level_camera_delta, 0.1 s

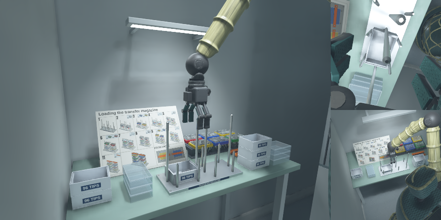R 120 188 702, 0 100 0, 41 0 -91, 98. Base. Camera 423, 0 18 98, 100 0 0

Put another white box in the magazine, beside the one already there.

R551492520500500499500 B500500500
